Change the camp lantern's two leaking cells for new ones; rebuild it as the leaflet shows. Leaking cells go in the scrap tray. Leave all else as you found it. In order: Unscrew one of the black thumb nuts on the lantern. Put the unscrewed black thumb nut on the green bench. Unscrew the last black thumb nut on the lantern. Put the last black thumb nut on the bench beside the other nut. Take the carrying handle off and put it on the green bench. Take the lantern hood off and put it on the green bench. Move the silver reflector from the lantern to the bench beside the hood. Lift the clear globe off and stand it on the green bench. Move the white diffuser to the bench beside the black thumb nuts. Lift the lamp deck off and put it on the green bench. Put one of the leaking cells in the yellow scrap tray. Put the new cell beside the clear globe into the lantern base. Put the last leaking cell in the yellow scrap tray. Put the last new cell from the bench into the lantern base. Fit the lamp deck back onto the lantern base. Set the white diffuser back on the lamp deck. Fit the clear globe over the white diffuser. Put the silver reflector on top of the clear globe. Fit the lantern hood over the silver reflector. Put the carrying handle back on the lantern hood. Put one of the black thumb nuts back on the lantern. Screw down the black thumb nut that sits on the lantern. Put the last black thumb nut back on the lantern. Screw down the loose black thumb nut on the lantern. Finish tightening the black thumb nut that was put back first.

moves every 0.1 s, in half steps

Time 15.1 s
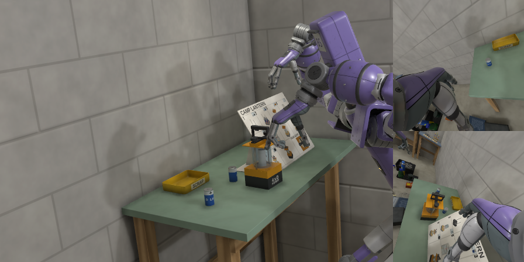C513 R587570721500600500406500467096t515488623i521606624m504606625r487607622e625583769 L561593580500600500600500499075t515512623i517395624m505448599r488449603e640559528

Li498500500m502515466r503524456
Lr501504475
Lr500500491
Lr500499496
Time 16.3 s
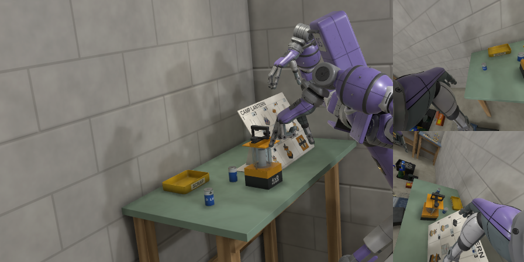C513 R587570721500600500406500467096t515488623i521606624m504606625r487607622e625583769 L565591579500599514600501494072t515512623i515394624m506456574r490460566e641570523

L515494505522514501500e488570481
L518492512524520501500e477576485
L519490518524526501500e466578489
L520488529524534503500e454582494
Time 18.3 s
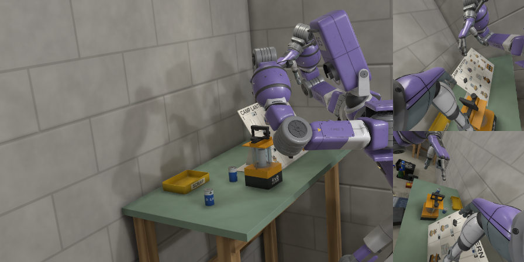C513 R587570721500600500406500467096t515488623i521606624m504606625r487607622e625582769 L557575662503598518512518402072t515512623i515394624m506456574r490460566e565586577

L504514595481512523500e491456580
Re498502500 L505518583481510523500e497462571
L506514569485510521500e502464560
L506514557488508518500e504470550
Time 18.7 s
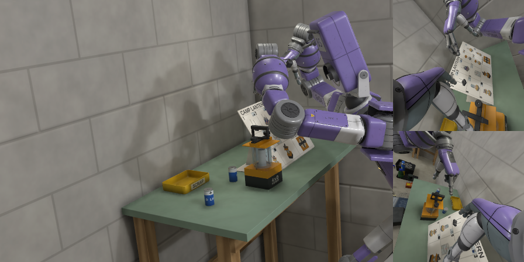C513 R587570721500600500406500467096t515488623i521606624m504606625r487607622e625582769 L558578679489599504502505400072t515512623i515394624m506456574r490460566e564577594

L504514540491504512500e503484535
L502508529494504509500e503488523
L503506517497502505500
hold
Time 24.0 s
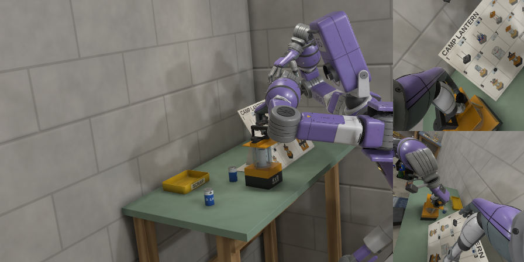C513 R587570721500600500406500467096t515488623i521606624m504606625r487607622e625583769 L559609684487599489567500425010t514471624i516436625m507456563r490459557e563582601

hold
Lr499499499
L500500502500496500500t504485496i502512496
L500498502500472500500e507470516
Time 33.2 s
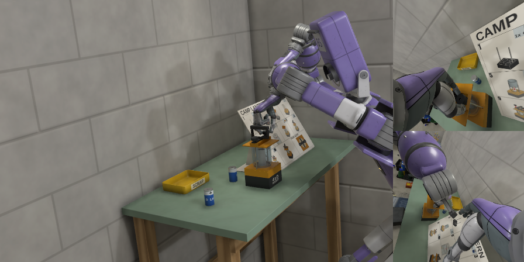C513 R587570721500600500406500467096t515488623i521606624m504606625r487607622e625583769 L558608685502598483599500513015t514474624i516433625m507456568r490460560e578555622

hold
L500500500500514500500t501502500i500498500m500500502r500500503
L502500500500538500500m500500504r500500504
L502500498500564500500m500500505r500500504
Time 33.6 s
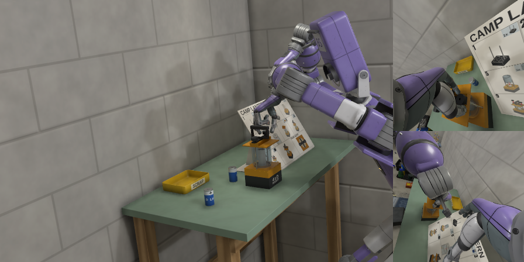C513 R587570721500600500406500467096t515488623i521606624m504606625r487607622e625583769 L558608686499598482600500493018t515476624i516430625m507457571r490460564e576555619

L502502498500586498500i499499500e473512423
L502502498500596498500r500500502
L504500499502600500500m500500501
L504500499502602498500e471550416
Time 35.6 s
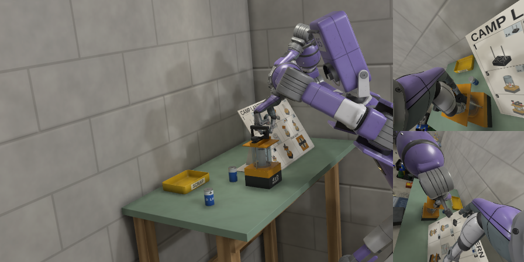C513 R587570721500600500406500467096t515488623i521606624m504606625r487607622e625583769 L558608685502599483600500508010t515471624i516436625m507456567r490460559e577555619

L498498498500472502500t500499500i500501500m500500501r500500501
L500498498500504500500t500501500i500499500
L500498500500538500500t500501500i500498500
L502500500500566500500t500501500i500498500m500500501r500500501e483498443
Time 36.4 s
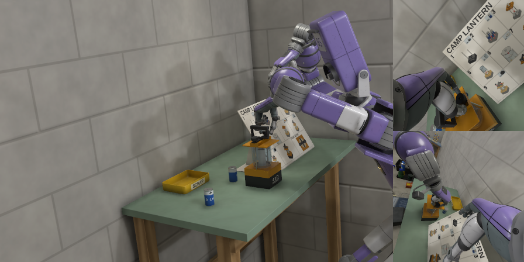C513 R587570721500600500406500467096t515488623i521606624m504606625r487607622e625583769 L558608685488598487572499431017t515476624i516431625m507457569r490460561e571560602

L504500499502604498500i500499500m500500503r500500503
L502502498502598498500i499498500m500500504r500500504
L500502498502584500500m499500504
L500500498502558500500t499495500i499504500r500500503e492534482
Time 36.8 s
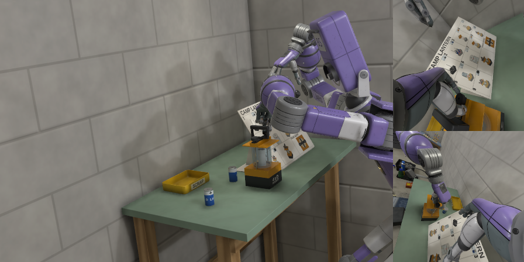C513 R587570721500600500406500467096t515488623i521606624m504606625r487607622e625582769 L559608685482598497513500401018t515476624i515429625m506457573r490460565e566573590

L500500500500530498500t499489500i500511500
L500500500500496498500t500489500i501512500r500500501
L500500502500462500500t501498499i501502499
L500500502500434500500t501494497i501506497m500500498r500500498
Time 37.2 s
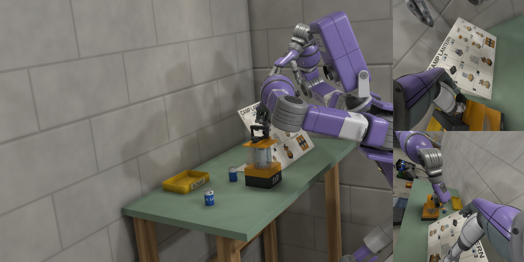C513 R587570721500600500406500467096t515488623i521606624m504606625r487607622e625583769 L559608685483598495525500403010t514471625i516434626m506457574r490460566e566572589

L500500502500414500500t502488495i501512495m500500497r500500497
L498498502500402500500t502487496m500500497r500500497
L498496502500396500500i502513497m500500497r500500497e529438576
L496496501500394502500m500500497r500500497
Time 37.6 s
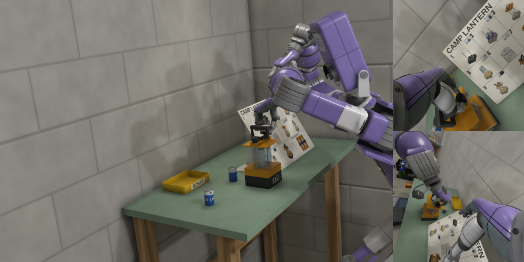C513 R587570721500600500406500467096t515488623i521606624m504606625r487607622e625582769 L559608685491599485583499445009t515470624i516435625m506456570r490460562e571560601

L496496501500398502500m500500497r500500497e534462589
L496498501500404502500i501512496m500500497r500500497
L498498502500418502500
L498498500500442500500t501493498i501507498
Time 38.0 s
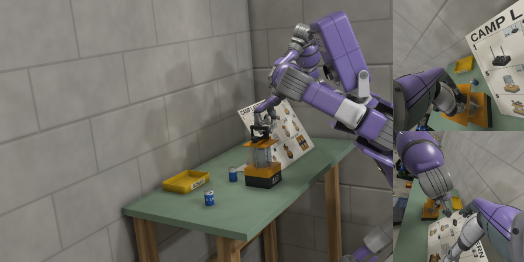C513 R587570721500600500406500467096t515488623i521606624m504606625r487607622e625583769 L558608686501598483600500508009t515471624i516436625m506456566r490460559e577555619

L498498498500470500500t500499500i501500500m500500501r500500501
L500498498500502500500t500501500i500499500m500500502r500500502
L502498500500538500500t500501500i500498500e494492470
L502500500500568500500t500501499i500498500
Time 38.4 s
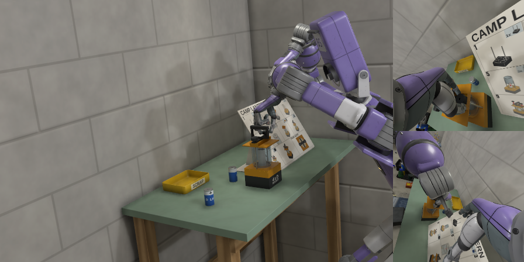C513 R587570721500600500406500467096t515488623i521606624m504606625r487607622e625583769 L558607685500598483600500497013t515473624i516434625m506456568r490460561e577555619

L502500498500588500500t500502500i500497500
L504502499500600500500t500503500i500497500e468526411
L504502499500604500500
L504502499500604498500t500502500m500500502r500500502e469550414
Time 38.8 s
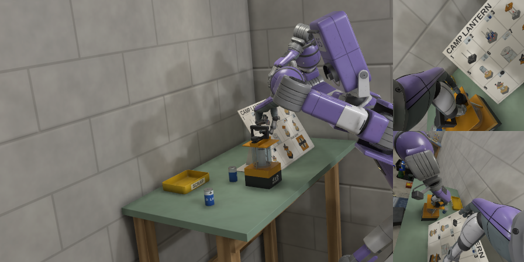C513 R587570721500600500406500467096t515488623i521606624m504606625r487607622e625583769 L559608685487598487572500430017t515476624i516430625m506456568r490460561e571559602

L502502498500602498500i499499500m500500504r500500504
L500502498502596498500t500501500m500500505r500500504
L500502498502584498500m500500502
L500500498502560498500t500496500i500504500m500500502r500500502e490538479
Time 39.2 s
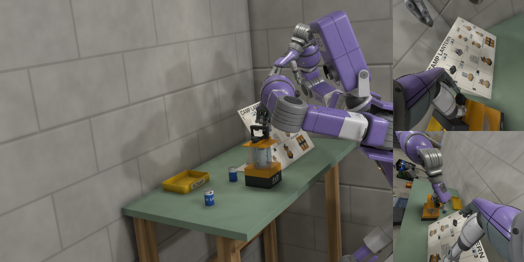C513 R587570721500600500406500467096t515488623i521606624m504606625r487607622e625582769 L559608685483598497513500401018t515476624i515429625m506457573r490460565e566572590

L500500500502530498500t500490500i500510500m500500502
L500500500500496500500t500489500i500511500
L500500502500462500500t500501500i500501500
L500500502498434500500t501497498i501505497m500500499r500500499
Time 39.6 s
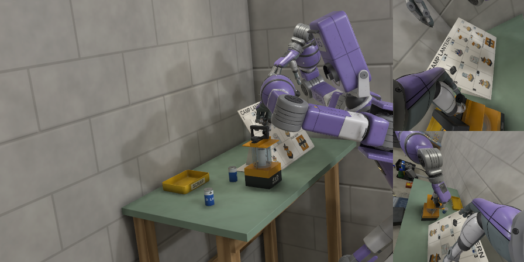C513 R587570721500600500406500467096t515488623i521606624m504606625r487607622e625583769 L559608685483598496524500403011t515472624i515434626m506457574r490460566e566572589

L498500502498412500500t501491497i501510496m500500497r500500497
L498498502500400500500t502488497i502512496
L498496502502398500500i501513497m500500497r500500497e530438572
L496496501500398502500t501489497m500500497r500500497
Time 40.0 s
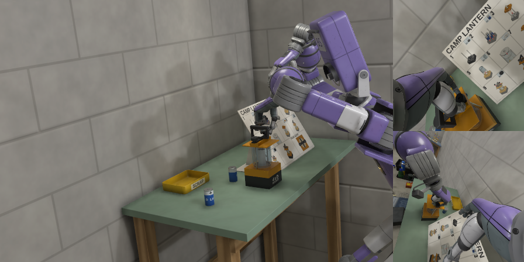C513 R587570721500600500406500467096t515488623i521606624m504606625r487607622e625582769 L558608685491599486583499444009t516470624i515435625m506457571r490460562e571559601

L496498501500396502500m500500497r500500497
L498498502500402502500m500500497r500500497e533478587
L498498500500420502500t500488497m500500497r500499497
L498498498500440502500t500493498i501507498m500500499r500500499
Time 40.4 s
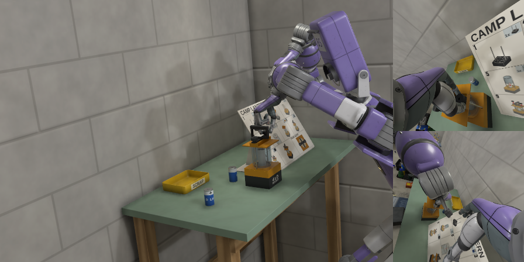C513 R587570721500600500406500467096t515488623i521606624m504606625r487607622e625583769 L558608686501598483600500508010t516471624i515435625m506457567r490459558e577554619

L498498498500470500500t500499500i500501500m500500502r500500502
Lt500501500i500499500
Lt500501500i500498500
Lt500501500i500498500
Lt500502500i500497500
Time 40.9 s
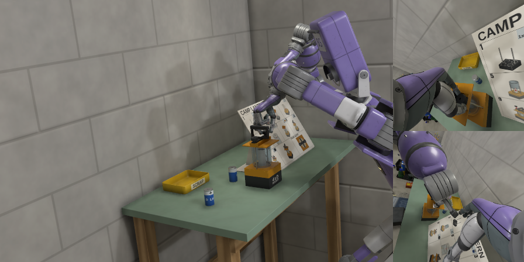C513 R587570721500600500406500467096t515488623i521606624m504606625r487607622e625583769 L558607685503598483599500516013t516473624i515433625m506457569r490459561e578554622

Lt500503500i500497500
hold
L502500500500504500500i500498500m500500502r500500502
L502500500500528500500t500501500r500501504
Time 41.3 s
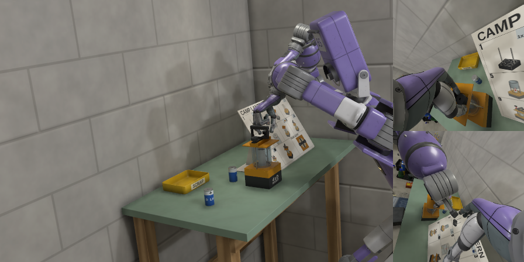C513 R587570721500600500406500467096t515488623i521606624m504606625r487607622e625583769 L558607685502598483599500515018t516476624i515430625m506457570r490459561e578554622

L502502500500556500500t499501500m500500502e486496452
L502502498500578500500m500500502r500500503
L502500498500596500500m500500502
L502500498500602498500m500500502e468532409
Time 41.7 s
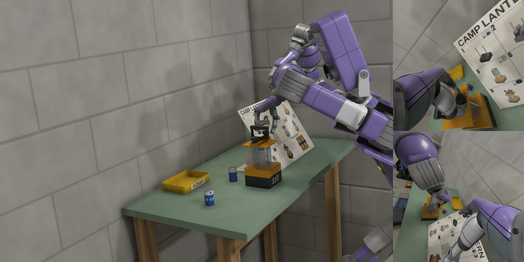C513 R587570721500600500406500467096t515488623i521606624m504606625r487607622e625582769 L559608685493598484592500461019t515477624i515429625m507457572r490460566e573556608

L502500498500604498500m500500502
L502500498502604498500
L501502496502600500500
L501502496500586500500e482554457
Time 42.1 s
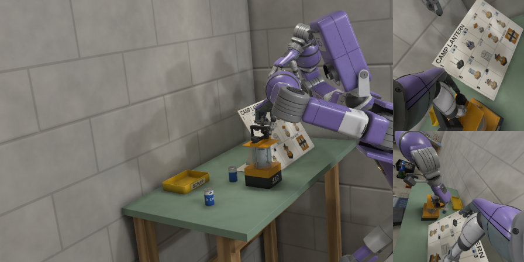C513 R587570721500600500406500467096t515488623i521606624m504606625r487607622e625582769 L559608685483598493539500408019t515477624i515429625m507457574r490460566e567567592

L500500498500570498500t500497500i500503500
L500500500500542498500t500492500i500508500
L498500500500510498500t500488500i500512500
L500500502500476500500t500498499i500503499
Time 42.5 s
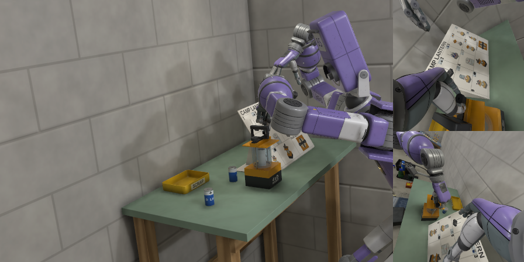C513 R587570721500600500406500467096t515488623i521606624m504606625r487607622e625582769 L559608685483599499507500400010t515471625i515434626m507457574r490460566e565574589

L500500502500444500500t501496498i501506497m500500498r500500499
L498500502500420500500t501490496i502511496m500500497r500500497
L498498502500406500500t502487496i502512496m500500497e526432550
L498496502500396502500t501488497i501513497m500500497r500500497
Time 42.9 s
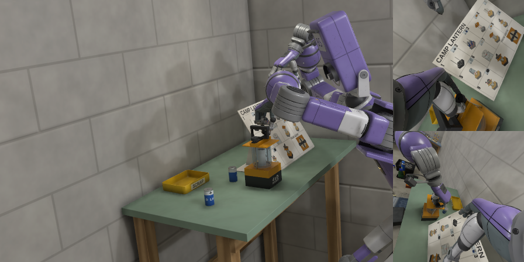C513 R587570721500600500406500467096t515488623i521606624m504606625r487607622e625583769 L559608685486599490557499418009t515470623i516435625m507457571r490460563e569563595

L496496501500394502500m500500497r500500497
L496496501500396500500m500500497
L498498502500400500500i502512496m500500497r500500497
L498498500500412502500
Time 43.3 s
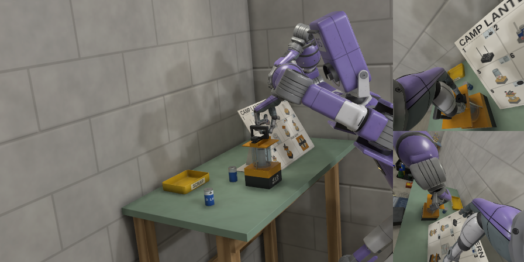C513 R587570721500600500406500467096t515488623i521606624m504606625r487607622e625583769 L558608685498599483598499481009t515471624i515436625m507457568r490460560e575555613

L498498498500430502500t501491498i502509498m500500498
L498498498500458502500t500497499i500503499m500500501r500500501
L500498498500488500500t500501500i499499500
L500498498500524500500t500501500i499498500
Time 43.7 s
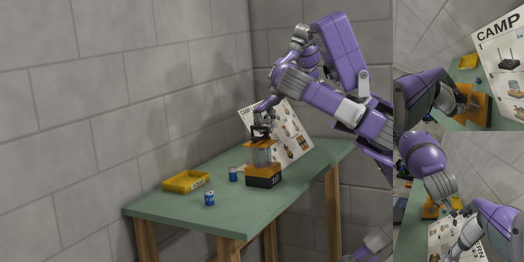C513 R587570721500600500406500467096t515488623i521606624m504606625r487607622e625583769 L558607685503599483599500515011t516472624i515435625m507457567r490460560e578555622

L502500500500556500500t500501500i500498500r500500501
L502502500500580500500t500502500i500498500e478504432
L504502501500596500500t500503500i500496500
L504502499500604500500i500497500
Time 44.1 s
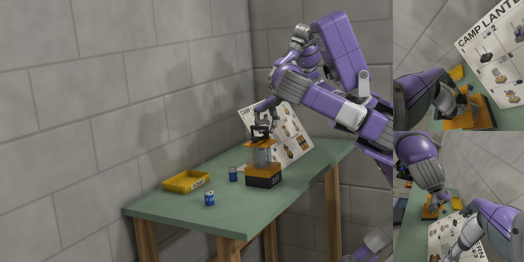C513 R587570721500600500406500467096t515488623i521606624m504606625r487607622e625583769 L558607685493598484592500461015t516475624i515432625m507457568r490460560e573557608

L503502497500604498500m500500502r500500501
L503502497500602498500i500499500m500500504r500500503e474554421
L502502498502600498500t500501500m499500505r500500504
L502500498502590498500r500500504
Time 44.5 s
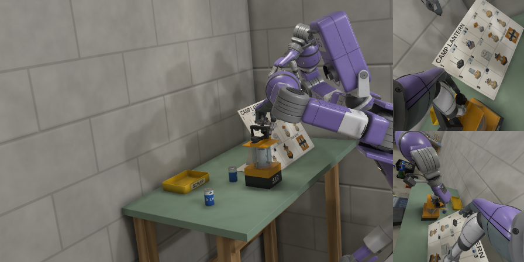C513 R587570721500600500406500467096t515488623i521606624m504606625r487607622e625583769 L559608685484598492539499408018t515476624i515429625m507457572r490460563e567568592

L500500498502572498500t500498500i500502500m500500503
L500500500500540500500t500492500i500508500
L500500500500510500500t499489500i500511500
L500500502500476498500t499495500i500506500e506478501
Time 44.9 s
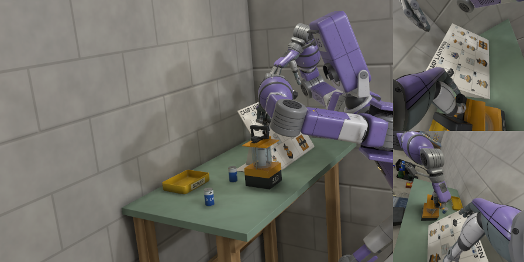C513 R587570721500600500406500467096t515488623i521606624m504606625r487607622e625583769 L559608685482598499507500400010t515471624i515434626m507457574r490460566e565575589

L500500502500446498500t501497499i501504499m500500499
L500500502500420500500t502492497i502509497m500500497r500500497
L498500502500404500500t503488496i502513495
L497498503500396500500m500500497r500500497e528436571
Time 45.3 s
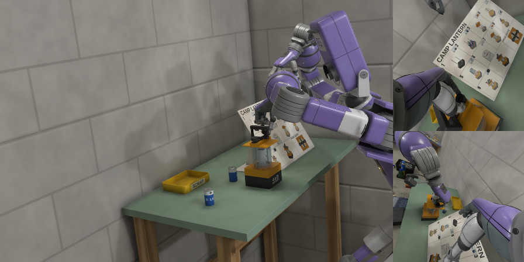C513 R587570721500600500406500467096t515488623i521606624m504606625r487607622e625582769 L559608685487599490558500419009t515470624i516435625m507457572r490460563e568564595

L498498502500398502500t502486497i502514496m500500497r500500497
L498498502500398502500t501486496m500500497
L496498501500400502500i501514496m500500497r500500497e534470591
L496498499498412502500m500500497r500499497
